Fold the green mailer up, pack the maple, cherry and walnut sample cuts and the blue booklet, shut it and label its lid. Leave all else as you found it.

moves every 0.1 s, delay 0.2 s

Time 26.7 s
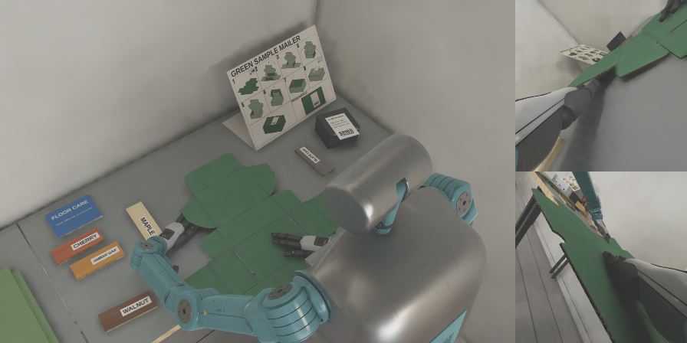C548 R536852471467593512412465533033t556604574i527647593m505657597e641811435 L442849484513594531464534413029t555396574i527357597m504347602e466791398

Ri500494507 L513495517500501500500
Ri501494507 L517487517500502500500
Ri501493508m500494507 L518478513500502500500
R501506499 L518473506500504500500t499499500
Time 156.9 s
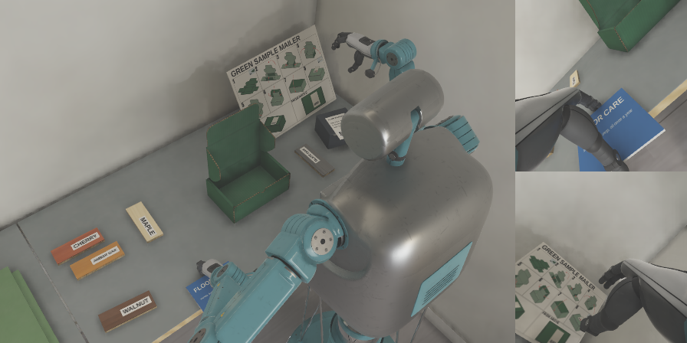C548 R569749589469587539447450569071t515504624i521590625m504590626e619784533 L473836438500600500560500420096t515517621i521395624m504391624e478753355

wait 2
Li500495498
hold
Lm500501500
Li500497499
hold
Li500498499
hold
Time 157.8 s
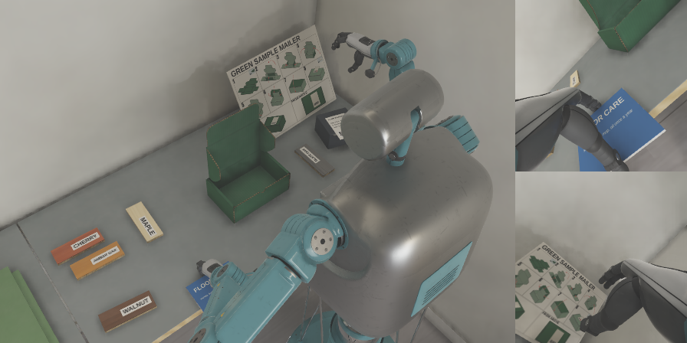C548 R569749589469587539447450569071t515504624i521590625m504590626e619784533 L472836438500600500560500420096t515517621i521394624m504391624e478753355

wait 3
Li501496498
Li501495498
Lt500501500i501494497
Li500496498
Li500498499m499501500
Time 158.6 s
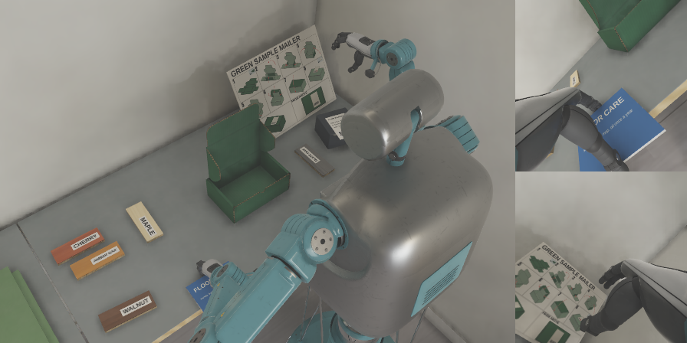C548 R569749589469587539447450569071t515504624i521590625m504590626e619784533 L472836438500600500560500420096t515517621i521396625m504391624e478753355

Lt500499500
hold
Li500495498
hold
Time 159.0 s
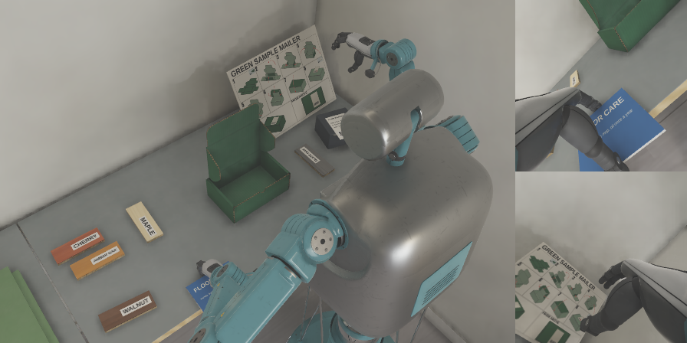C548 R569749589470587539447450569071t515504624i521590625m504590626e619784533 L472836438500600500560500420096t515517621i521396625m504391624e478753355

Li500494497
Li500497498
Li500498499
hold
L500499499t500496502i500503501m500503502
L500491498501499500500t500491503i500500501m500508501
L501483498502499501500t500490503m500512501
L505482496506500505500t501501499m500512500
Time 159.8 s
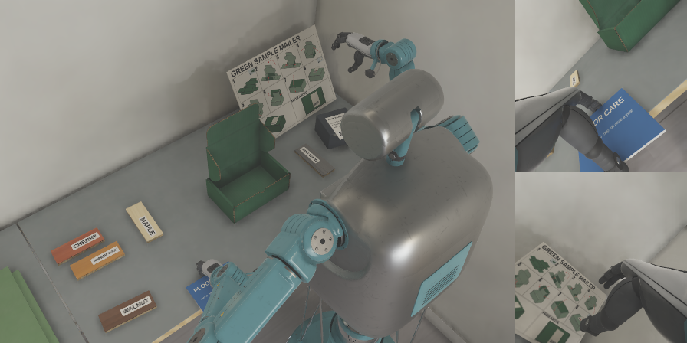C548 R569749589470587539447450569071t515504624i521590625m504590626e619784533 L472834438500600500561501421096t515514622i521398625m504394625e477751355

L508485492510500508500t500505499m500513501e522494479
L509487488513500510500i500499500m500513500
L509488488514500510500m500512500
L509489487514500511500m500512500
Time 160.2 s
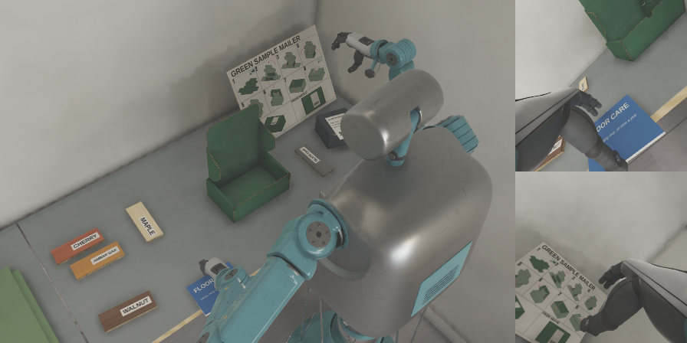C548 R569749589469587539447450569071t515504624i521590625m504590626e619784533 L474828436492599511560513421096t515513622i521397625m504409625e480747350

L509490488513500511500m500512500
L506494492t500496501i500505501m500499500e555510487
L502499497503500502500t500489503i500509502m500498500e524505496
Lt500495502i500505500m500505500
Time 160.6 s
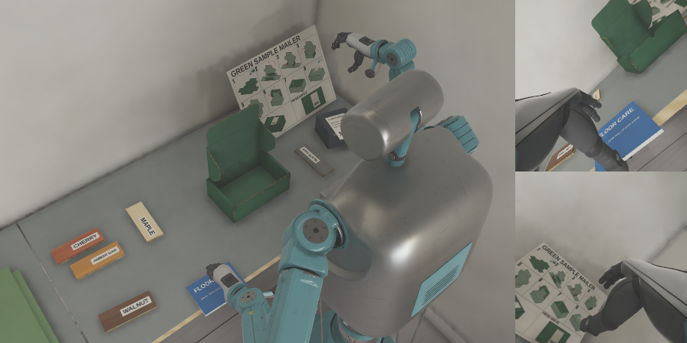C548 R569749589469587539447450569071t515504624i521590625m504590626e619784533 L477823432478593529557536426089t515514622i521396625m504424625e508752337

L500501500500500500500t500493501i500508500m500505500
Lt500490500i500509499m500505500
Lt500489500i500510500m500502500
L500500500t500491500i500510500m500502500
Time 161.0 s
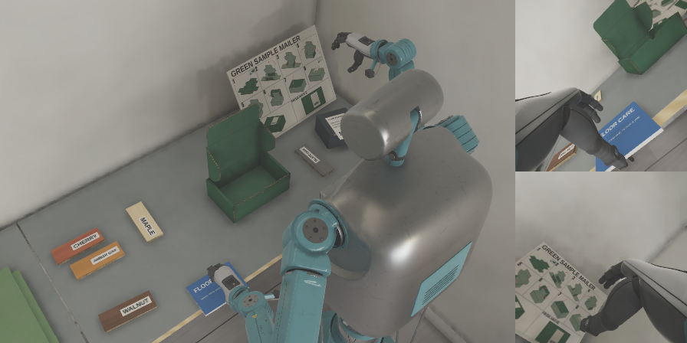C548 R569749589470587539447450569071t515504624i521590625m504590626e619784533 L478823431477593530556537426070t515502625i521409626m504426625e514753336

Lt500490500i500511500
Lt500490500i500511500
Lt500491500i500505500
Lt500490500i500506500
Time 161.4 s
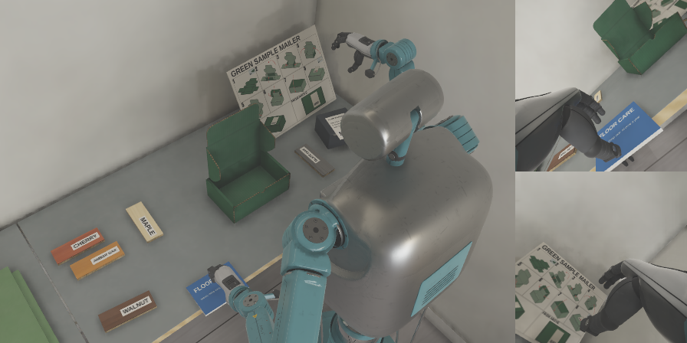C548 R569749589470587539447450569071t515504624i521590625m504590626e619784533 L478823431477593530556537426052t515491625i521421626m504428625e513753336

Lt500499500i500503500m500501500
Lt500499500i500502500m501500500
Lt500496500i500501500m501500500
L501502498502500502500t500493499i500504499m500501499
L503504495506500504500t500496500i500501500m499500500e540513500
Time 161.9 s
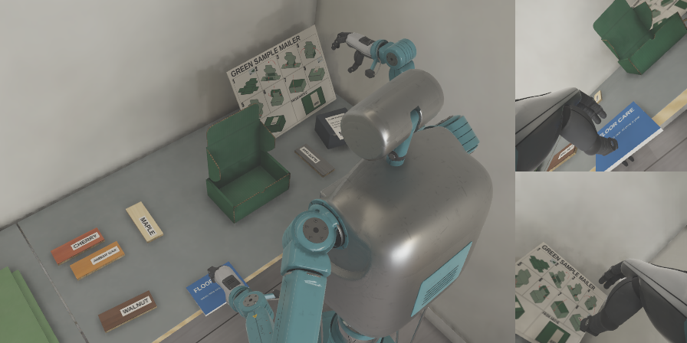C548 R569749589470587539447450569071t515504624i521590625m504590626e619784533 L478823431477593530556537426041t515484625i521427626m504428625e513753336

L505506492508500506500e566521505
L506508491508501506500e585530520
L506510491507501506500e595538540
L508512490507501505500e585537554
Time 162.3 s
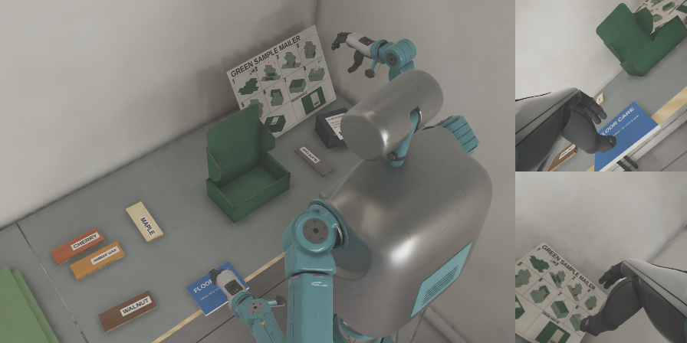C548 R569749589470587539447450569071t515504624i521590625m504590626e619784533 L478825430473589536554545429035t515478625i521429626m504429625e529758337

L509509491509501507500e561528553
L509511490510501507500e538520543
L509513488513501509500e521518534
L509516488515501511500e507518525
